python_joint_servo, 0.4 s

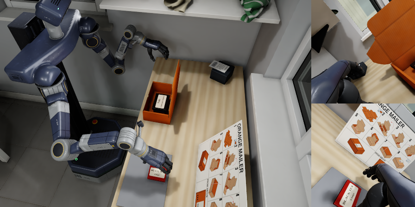R joints 55 71 -59 72 58 -74 3, 614 -386 907, 0 0 -100, 100 4 0, 96, tips 15 -10 124, 21 103 125, 4 103 125, -13 104 122, -27 99 105. L joints 35 30 -15 127 27 -93 -5, 486 263 976, 42 -4 -91, -90 8 -42, 72, tips 15 -3 124, 21 -91 125, 4 -91 126, -13 -91 121, -27 -89 109. Torso joints 486. Base. Camera 723 -834 1872, -15 63 -76, 97 22 -1
right.servo_j([0.965, 1.235, -1.030, 1.256, 1.016, -1.293, 0.056])
right.gripper.move(0.096)
right.move_thumb(0.015, -0.010, 0.124)
right.move_index(0.021, 0.103, 0.125)
right.move_middle(0.004, 0.103, 0.125)
right.move_ring(-0.013, 0.104, 0.122)
right.move_little(-0.027, 0.099, 0.105)
left.servo_j([0.607, 0.519, -0.256, 2.219, 0.475, -1.629, -0.080])
left.gripper.move(0.072)
left.move_thumb(0.015, -0.003, 0.124)
left.move_index(0.021, -0.091, 0.125)
left.move_middle(0.004, -0.091, 0.126)
left.move_ring(-0.013, -0.091, 0.121)
left.move_little(-0.027, -0.089, 0.109)
torso.move(0.486)
base.move(0.000, 0.000, 0.000)

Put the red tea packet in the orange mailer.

right.servo_j([0.977, 1.134, -1.092, 1.244, 0.938, -1.189, 0.077])
right.move_index(0.021, 0.103, 0.126)
right.move_middle(0.004, 0.104, 0.125)
right.move_little(-0.028, 0.102, 0.103)
left.servo_j([0.607, 0.518, -0.256, 2.220, 0.475, -1.628, -0.081])
left.gripper.move(0.073)
left.move_ring(-0.013, -0.092, 0.121)
left.move_little(-0.027, -0.093, 0.108)
